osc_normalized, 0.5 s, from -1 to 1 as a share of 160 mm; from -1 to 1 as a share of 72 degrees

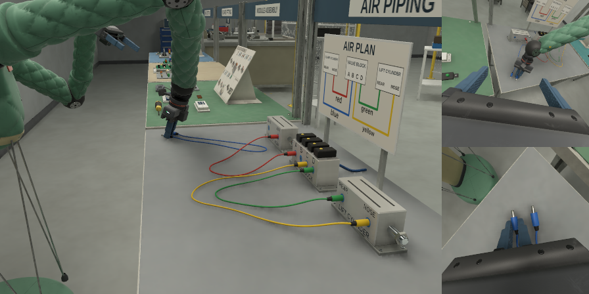R 640 -140 15, -20 28 -94, 82 58 0, 12. L 577 62 319, 53 -66 -53, -72 -69 13, 110. Camera 102 -1423 434, 48 81 -32, 86 -51 0

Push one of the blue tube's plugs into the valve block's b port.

[0.044, -0.160, 0.323, -0.031, -0.017, -0.054, 1.00, 0.000, -0.001, 0.000, 0.000, 0.000, 0.000, -1.00]
